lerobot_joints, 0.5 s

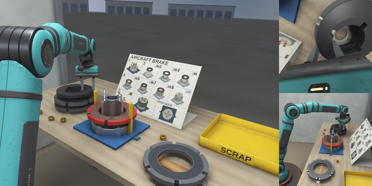R joints -10 20 81 -1 79 -10, 842 140 95, 0 -1 -100, -35 94 -1, 44. Camera -147 -336 482, 92 18 -35, 21 -98 4
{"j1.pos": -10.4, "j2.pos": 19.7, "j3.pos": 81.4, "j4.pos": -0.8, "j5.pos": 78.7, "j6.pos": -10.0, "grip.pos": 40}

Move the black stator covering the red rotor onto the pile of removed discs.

{"j1.pos": -10.3, "j2.pos": 20.1, "j3.pos": 83.2, "j4.pos": -0.3, "j5.pos": 76.5, "j6.pos": -10.3, "grip.pos": 51}
